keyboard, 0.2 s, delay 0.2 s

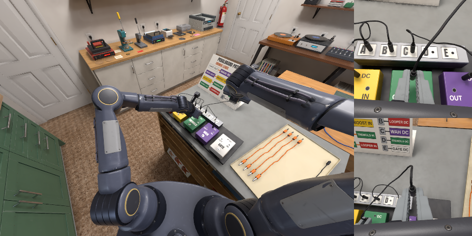R 294 380 443, 41 77 50, 77 0 -63, 10. L 142 568 521, 55 72 42, 61 0 -79, 9. Base. Camera 688, 0 77 64, 100 0 0

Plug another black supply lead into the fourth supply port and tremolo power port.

R> a1 x10 L> f1 x9
